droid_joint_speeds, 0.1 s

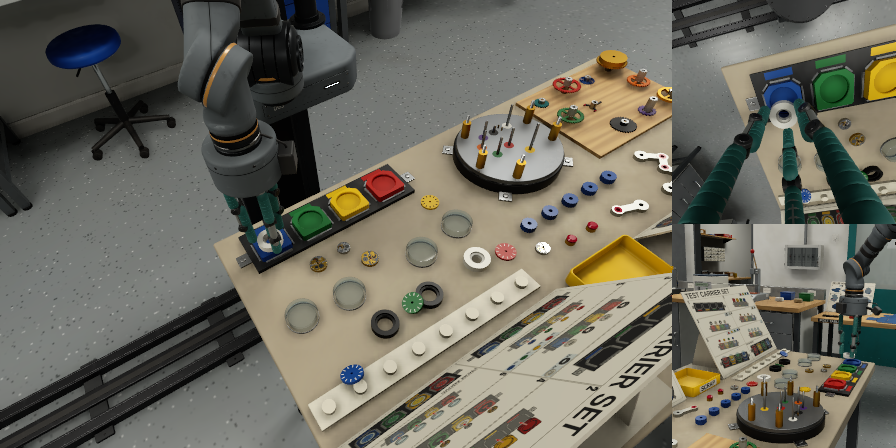R joints 15 18 10 127 -13 49 -76, 440 -185 55, 1 0 -100, -50 86 -1, 42. Torso joints 703. Base. Camera 906 -279 616, -58 27 -77, 51 86 -8

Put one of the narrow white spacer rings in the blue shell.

[0.00, 0.02, -0.07, 0.13, 0.02, -0.07, 0.00, 0.70, 0.000, 0.000, 0.000, 0.00]
